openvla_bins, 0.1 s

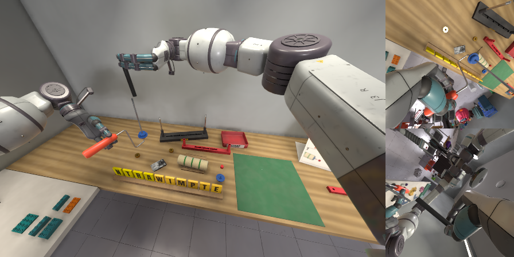R -231 -228 436, -94 18 -30, 35 58 -73, 8, tips 21 42 153, 29 71 154, 6 69 154. L -323 38 499, 85 38 -37, 5 -76 -65, 21, tips 22 -36 153, 30 -77 154, 7 -77 154. Base. Camera 1450, 0 -79 -62

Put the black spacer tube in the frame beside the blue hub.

128 130 127 132 125 132 0 128 128 128 128 128 128 128 128 128 128 128 128 128 128 128 12 128 128 128 128 128 128 128 128 128 128 128 128
